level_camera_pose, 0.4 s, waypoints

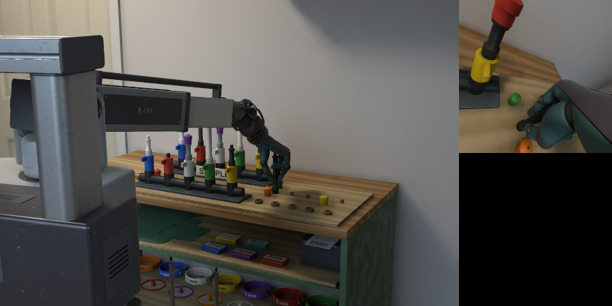R 130 483 1752, 0 100 0, 94 0 35, 9, tips 15 34 122, 24 59 122, 6 59 124, -9 31 78, -18 32 70. Base. Camera 1384, 0 23 97, 100 1 0
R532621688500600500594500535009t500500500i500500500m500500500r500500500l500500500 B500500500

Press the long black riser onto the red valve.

R532621688500600499594500535000t502520493i498492498m500489496r500499495l502499495 B501500500
